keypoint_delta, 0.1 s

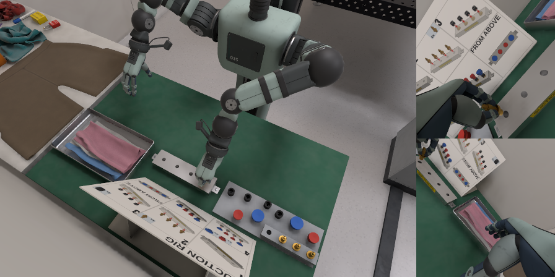R -237 627 608, 1 100 1, -50 1 -87, 81, tips 12 -11 103, 18 88 105, 4 90 105, -11 90 102. L -17 730 302, 0 100 0, 49 1 87, 5, tips 13 -28 104, 20 -45 106, 6 -47 105, -9 -36 47. Base. Camera 802, -1 85 52, 100 1 0

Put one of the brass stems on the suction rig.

R500500500t500500500i500501499m500500500r500500500 L499501502496500495501501504t502486495i498508497m499508496r500500500 B500500500
